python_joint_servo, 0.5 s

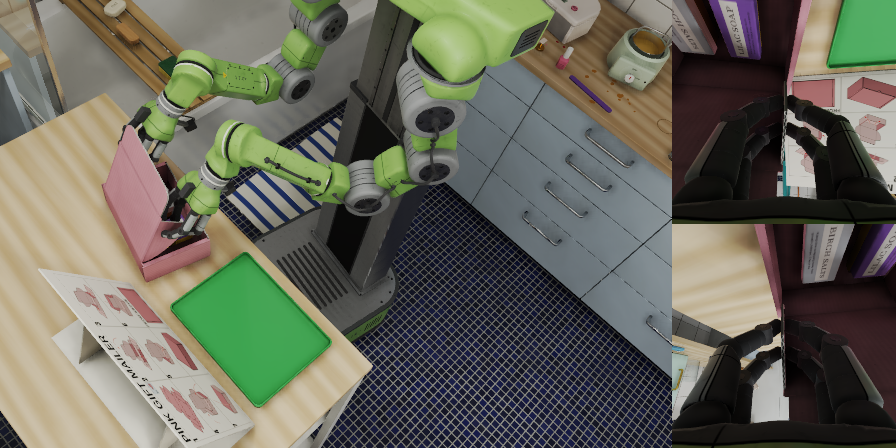R joints -5 -21 32 117 137 110 66, 502 -195 998, 61 -8 -79, 15 99 2, 0, tips 19 -7 146, 18 6 146, -18 6 146, -18 -7 146. L joints -32 -16 43 97 128 109 81, 518 14 998, 61 -3 -79, 1 100 -2, 0, tips 18 7 147, 18 -6 146, -18 -7 146, -18 6 147. Torso joints 769. Base. Camera 778 657 2157, -41 -35 -84, -80 58 15
right.servo_j([-0.080, -0.366, 0.550, 2.044, 2.396, 1.923, 1.147])
right.gripper.move(0.000)
right.move_thumb(0.019, -0.007, 0.146)
right.move_index(0.018, 0.006, 0.146)
right.move_middle(-0.018, 0.006, 0.146)
right.move_ring(-0.018, -0.007, 0.146)
left.servo_j([-0.556, -0.284, 0.748, 1.693, 2.226, 1.904, 1.420])
left.gripper.move(0.000)
left.move_thumb(0.018, 0.007, 0.147)
left.move_index(0.018, -0.006, 0.146)
left.move_middle(-0.018, -0.007, 0.146)
left.move_ring(-0.018, 0.006, 0.147)
torso.move(0.769)
base.move(0.000, 0.000, 0.000)

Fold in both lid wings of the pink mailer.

right.servo_j([-0.113, -0.522, 0.313, 2.214, 2.584, 1.319, 1.439])
right.move_thumb(0.019, 0.006, 0.140)
right.move_index(0.018, -0.014, 0.136)
right.move_middle(-0.018, -0.013, 0.137)
right.move_ring(-0.018, 0.010, 0.138)
left.servo_j([-0.647, -0.479, 0.636, 1.822, 2.254, 1.424, 1.759])
left.move_thumb(0.018, -0.007, 0.140)
left.move_index(0.018, 0.015, 0.136)
left.move_middle(-0.018, 0.011, 0.137)
left.move_ring(-0.018, -0.013, 0.137)
